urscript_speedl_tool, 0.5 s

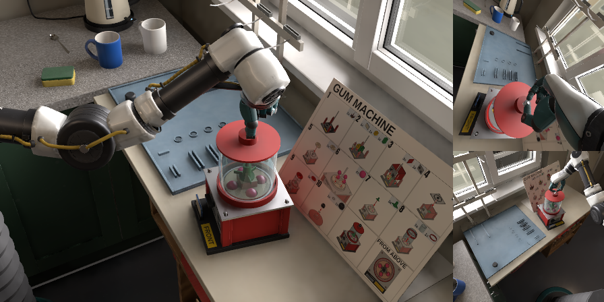R 48 701 861, 0 100 0, 3 0 100, 4, tips 16 31 107, 19 55 108, 6 44 64, -10 42 58, -22 41 52. Base. Camera 969, 0 66 75, 100 0 0

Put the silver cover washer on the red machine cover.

speedl(in_tool([0.000, 0.000, 0.015, 0.00, 0.00, 0.00]), a=5)
rq_move(255)
set_thumb([0.000, 0.000, 0.000])
set_index([0.000, 0.000, 0.000])
set_middle([0.000, 0.000, 0.000])
set_ring([0.000, 0.000, 0.000])
set_little([0.000, 0.000, 0.000])
set_base([0.000, 0.000, 0.000])
